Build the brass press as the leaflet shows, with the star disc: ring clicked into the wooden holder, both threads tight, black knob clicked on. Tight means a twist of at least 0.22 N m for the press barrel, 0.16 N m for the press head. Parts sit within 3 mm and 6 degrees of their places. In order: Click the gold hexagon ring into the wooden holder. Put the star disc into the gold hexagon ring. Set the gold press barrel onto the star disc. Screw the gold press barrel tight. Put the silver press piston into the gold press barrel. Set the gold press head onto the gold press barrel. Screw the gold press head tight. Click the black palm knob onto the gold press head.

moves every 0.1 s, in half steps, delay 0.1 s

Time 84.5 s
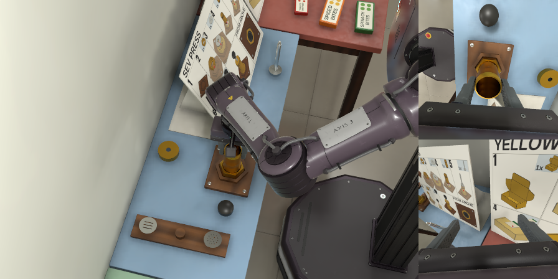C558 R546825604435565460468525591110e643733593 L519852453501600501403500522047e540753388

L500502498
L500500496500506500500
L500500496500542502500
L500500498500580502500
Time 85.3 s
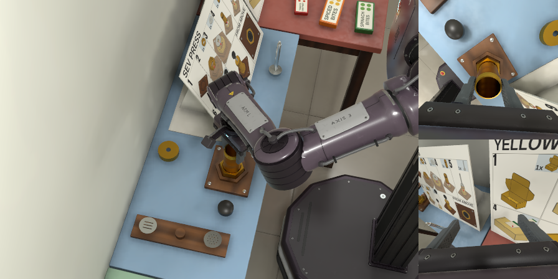C558 R546826604435565460468525591110e643733593 L519852453501600501447500585047e537749389

L500500498502600502500
L500500498502602504500
L498498498504602502500
L500498500504600502500
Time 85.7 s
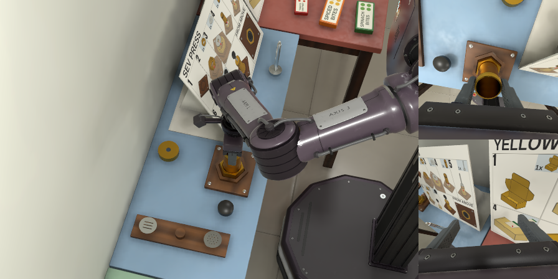C558 R546826604435565460468525591110e643733593 L519852453501600500521500598047e535744392

L500498500502600502500e488472518
L500498500502600502500
L500498500502602500500
L500498500502602500500
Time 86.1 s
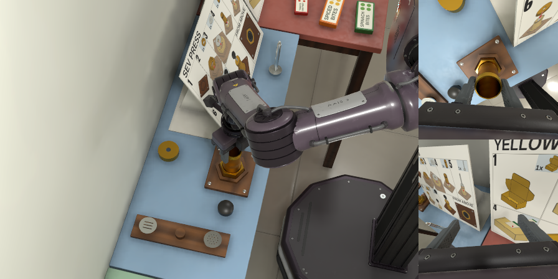C558 R546826604435565460468525591110e643733593 L519852453500600500583499556047e532738395

L500498500502600500500e494484516
L500498500502600500500e498492506
L500498500502600500500e500498502
L500500500502594500510
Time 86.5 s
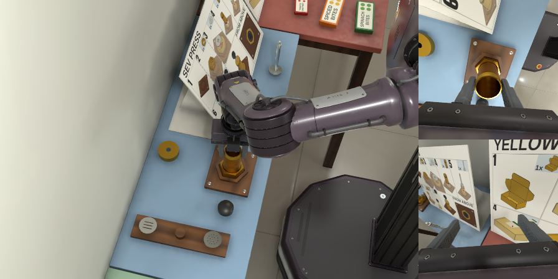C558 R546826604435565460468525591110e643733593 L518852453501600500599499483047e531734397

L502498500502560500500e498496506
hold
hold
L502500498500492500500
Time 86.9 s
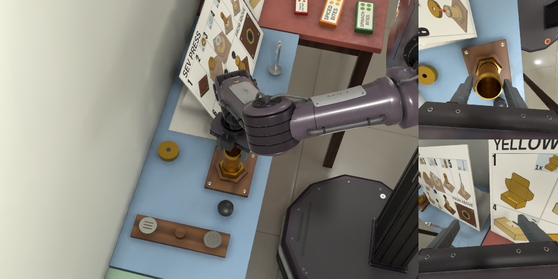C558 R546826604435565460468525591110e643733593 L518852453501600501586500449057e531733398

L502500498500456500500
L504500496500418500500
L502500496500400500500
L502500498500396500500
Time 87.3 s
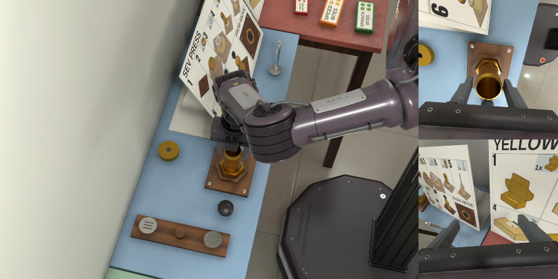C558 R546826604435565460468525591110e643733593 L518852453501600501599500489057e532736396

L502498498500396500500
L502498496500396498500
L500500498500396498500
L500500498500398500500
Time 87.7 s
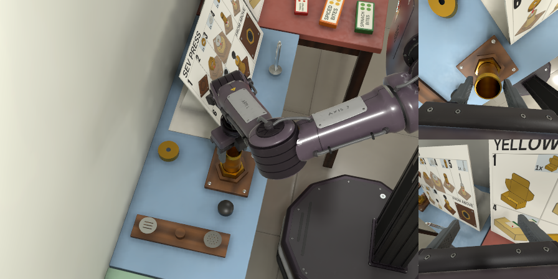C558 R546826604435565460468525591110e643733593 L518852453501600501578499563057e534742392

L502500498500398500500
L504498498500398498500
L502498498500396498500
L502500498498396500500e508520500
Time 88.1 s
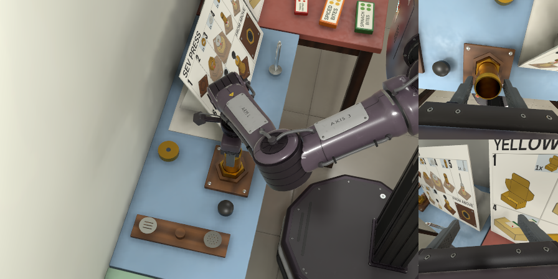C558 R546826604435565460468525591110e643733593 L518852453501600501511498599057e537749389

L502500498498398500500
L500498498500398500500
L500498498500396498500
L502500498500396498500
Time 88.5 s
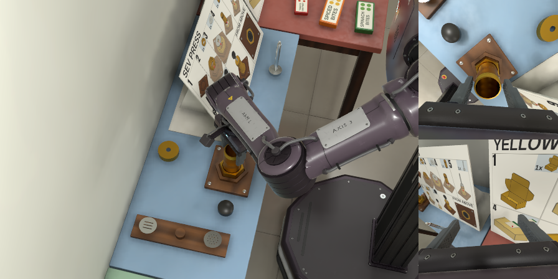C558 R546826604435565460468525591110e643733593 L518852453500600501437499578057e540753388

L504500498500398500500
L502500498500398500500
L502498498500396498500e508516504
L502498498500404498500
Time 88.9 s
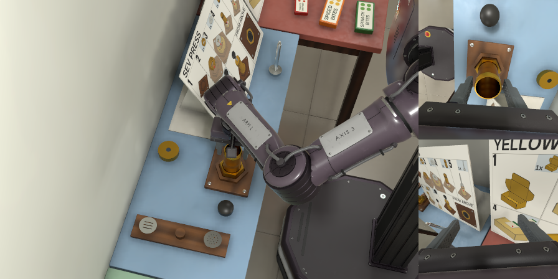C558 R546826604435565460468525591110e643733593 L518852453500600501401500511057e543759387

L500498498500440500500
hold
L502500498500498500500
L502500498500500500494
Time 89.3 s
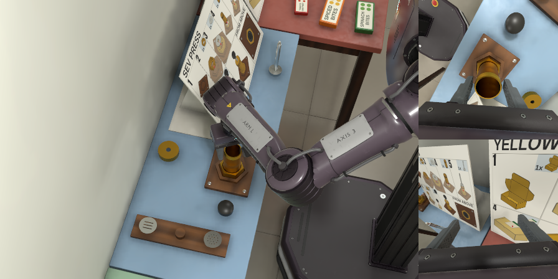C558 R546826604435565460468525591110e643733593 L518852453500600501403501474057e544761386

hold
hold
hold
L502498498500502500494
hold
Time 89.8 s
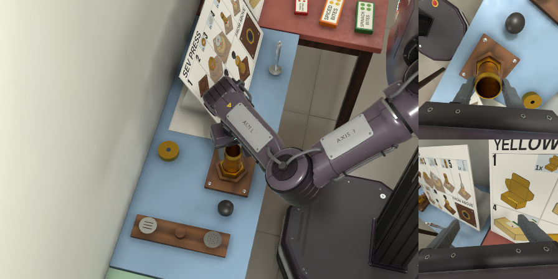C558 R546826604435565460468525591110e643733593 L518852453500600501403501474051e544761387

L502498498500500500494
hold
L502498498500506500500
L502498498500544500500
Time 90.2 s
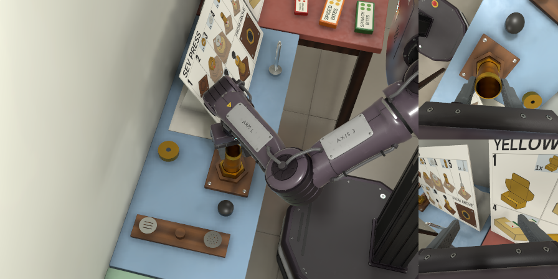C558 R546826604435565460468525591110e643733593 L518852453500600501403501475047e544761387

L502498498502582500500
L500498498502600502500
L500498498500604502500
L500498498500604502500
